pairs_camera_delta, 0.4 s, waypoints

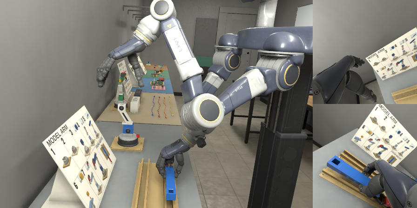R 50 262 934, -6 97 25, -100 -6 0, 26, tips 15 26 124, 23 67 125, 5 67 125, -10 41 58, -22 41 53. L -105 -64 755, -5 97 25, 99 2 11, 96, tips 15 12 123, 21 -106 124, 4 -106 125, -13 -107 122, -28 -104 102. Base. Camera 1378, 5 -97 -25

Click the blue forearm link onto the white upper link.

R: position x=-8 y=-14 z=+15 rotation rx=+0.3 ry=-3.6 rz=-1.0 grip=-15 thumb thumb_x=+3 thumb_y=+28 thumb_z=-9 index index_x=-2 index_y=-15 index_z=-4 middle middle_x=+0 middle_y=-13 middle_z=-5 ring ring_x=+0 ring_y=+3 ring_z=-2 little little_x=+0 little_y=+0 little_z=-1 | L: position x=+0 y=+0 z=+0 | base forward=+0 left=+0 turn_left=+0.0
